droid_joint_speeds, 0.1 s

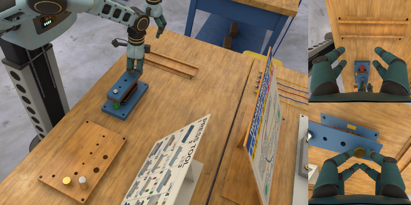R joints 125 -7 -131 86 -44 56 137, 436 52 139, 0 0 -100, -31 95 0, 20, tips 18 -18 131, 19 19 131, -19 7 127, -19 -7 127. L joints 112 70 -106 123 -82 90 53, 398 263 191, 0 0 -100, 100 1 0, 66, tips 19 41 131, 19 -41 131, -19 -41 131, -19 41 131. Torso joints 744. Camera 791 -629 803, -24 62 -74, 90 43 7

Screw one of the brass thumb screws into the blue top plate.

[0.00, 0.00, -0.01, -0.01, 0.01, -0.01, 0.08, 0.94, 0.000, -0.035, 0.010, 0.000, 0.060, 0.020, 0.000, 0.010, 0.005, 0.000, -0.011, 0.002, 0.00, 0.00, 0.00, -0.01, 0.00, 0.00, -0.01, 0.40, 0.000, 0.000, 0.000, 0.000, 0.000, 0.000, 0.000, 0.000, 0.000, 0.000, 0.000, 0.000, 0.000]
